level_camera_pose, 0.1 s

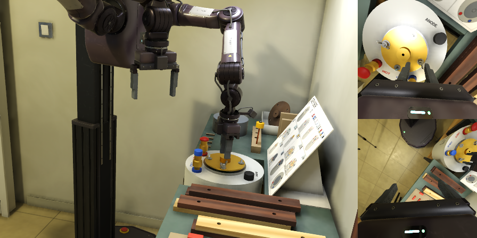R -54 272 1043, 0 100 -1, 88 0 48, 110. L 198 516 1211, 0 100 0, 21 0 -98, 37. Base. Camera 1430, 2 31 95, 100 -6 0
R486568511500600499588500548110 L549629553500600500521500402037 B500500500

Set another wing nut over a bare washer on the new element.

R486568511500600499588501548110 L552629561500600500534500406037
